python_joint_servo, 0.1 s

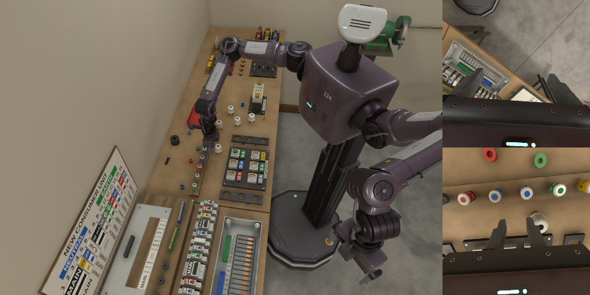R joints 84 54 -115 91 -60 -4 -17, 461 -310 85, -1 0 -100, -59 -81 0, 34. L joints -3 139 -3 97 -74 48 104, 404 480 470, 0 0 -100, 0 100 0, 110. Torso joints 923. Base. Camera 771 594 1249, -24 -59 -77, -90 43 -5
right.servo_j([1.462, 0.944, -2.008, 1.596, -1.047, -0.071, -0.296])
right.gripper.move(0.034)
left.servo_j([-0.057, 2.429, -0.060, 1.686, -1.295, 0.833, 1.807])
left.gripper.move(0.110)
torso.move(0.923)
base.move(0.000, 0.000, 0.000)

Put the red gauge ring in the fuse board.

right.servo_j([1.448, 0.835, -1.994, 1.359, -1.047, 0.024, -0.394])
left.servo_j([-0.053, 2.429, -0.062, 1.688, -1.296, 0.834, 1.806])
